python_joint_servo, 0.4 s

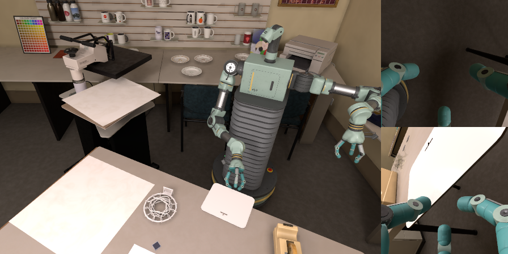R joints 26 7 -50 86 -9 -53 -114, 621 22 -1, 89 23 -39, -37 -10 -92, 38, tips 0 -27 146, 23 13 146, -23 13 146. L joints 98 94 -92 123 113 -109 -76, 354 515 199, 20 17 -96, 74 62 26, 70, tips 0 43 147, 38 -22 147, -37 -22 147. Torso joints 324. Base. Camera 1490 121 1054, -73 -31 -61, -41 91 2
right.servo_j([0.450, 0.122, -0.873, 1.501, -0.163, -0.924, -1.989])
right.gripper.move(0.038)
right.move_thumb(0.000, -0.027, 0.146)
right.move_index(0.023, 0.013, 0.146)
right.move_middle(-0.023, 0.013, 0.146)
left.servo_j([1.707, 1.633, -1.607, 2.146, 1.976, -1.900, -1.327])
left.gripper.move(0.070)
left.move_thumb(0.000, 0.043, 0.147)
left.move_index(0.038, -0.022, 0.147)
left.move_middle(-0.037, -0.022, 0.147)
torso.move(0.324)
base.move(0.000, 0.000, 0.000)

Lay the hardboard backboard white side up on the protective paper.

right.servo_j([0.561, 0.079, -0.884, 1.301, -0.165, -0.814, -1.981])
right.gripper.move(0.040)
right.move_thumb(0.000, -0.028, 0.147)
right.move_index(0.024, 0.014, 0.147)
right.move_middle(-0.024, 0.014, 0.147)
left.move_index(0.037, -0.022, 0.147)
left.move_middle(-0.037, -0.023, 0.147)
